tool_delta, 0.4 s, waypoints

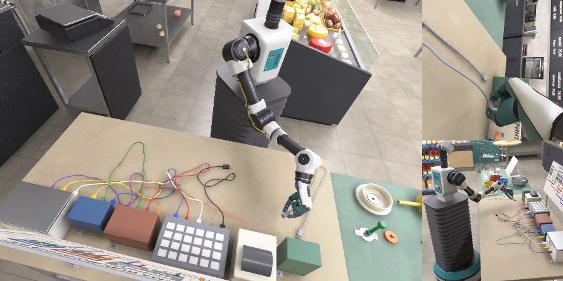R 363 849 377, -60 74 -31, 51 6 -86, 3, tips 15 35 124, 15 61 126, 7 45 63, -10 43 56, -22 41 52. Base. Camera 910, 5 75 66, 100 -7 0

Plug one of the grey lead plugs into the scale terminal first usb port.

R447451532497507478497t502516494i503483493r500499500l500500499 B500500500
